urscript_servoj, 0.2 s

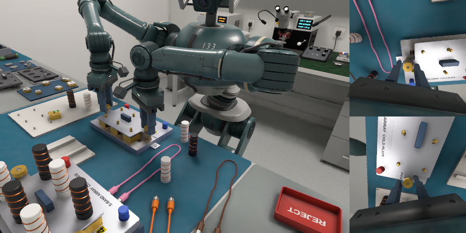R joints 129 33 -124 110 -62 71 126, 415 -138 60, 0 0 -100, 90 45 0, 34. L joints 106 27 -96 104 -76 88 -122, 416 66 60, 0 0 -100, -31 -95 0, 34. Torso joints 271. Base. Camera 823 506 430, -67 -56 -49, -65 76 3
servoj([2.2519, 0.5719, -2.1712, 1.9183, -1.0822, 1.2366, 2.1972]) # right
rq_move(176) # right
servoj([1.8580, 0.4719, -1.6818, 1.8183, -1.3216, 1.5297, -2.1295]) # left
rq_move(176) # left
set_torso([0.271])
set_base([0.000, 0.000, 0.0000])

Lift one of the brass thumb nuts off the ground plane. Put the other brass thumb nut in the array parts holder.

servoj([2.2920, 0.5433, -2.2252, 1.9126, -1.0425, 1.1983, 2.6074]) # right
servoj([1.8206, 0.4769, -1.6372, 1.8200, -1.3473, 1.5617, -2.5666]) # left
